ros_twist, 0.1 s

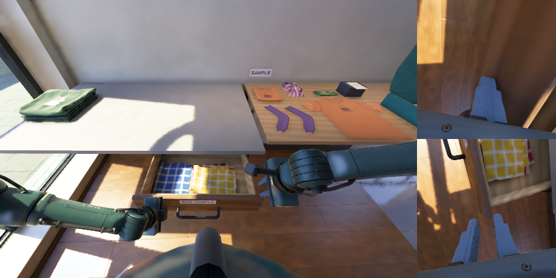R 372 -166 910, 37 9 -93, 93 0 37, 21. L 400 176 715, 57 -11 -82, 82 0 57, 0. Base. Head 0 41. Camera 113 0 1336, 75 0 -66, 0 -100 0

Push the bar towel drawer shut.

right_twist: {linear: {x: 0.000, y: 0.000, z: 0.000}, angular: {x: 0.00, y: 0.00, z: 0.00}}
right_gripper: {position: 0.021}
left_twist: {linear: {x: 0.100, y: 0.000, z: -0.002}, angular: {x: 0.00, y: -0.19, z: 0.00}}
left_gripper: {position: 0.000}
cmd_vel: {linear: {x: 0.000, y: 0.000}, angular: {z: 0.00}}
head: {pan: 0.00, tilt: 0.00}
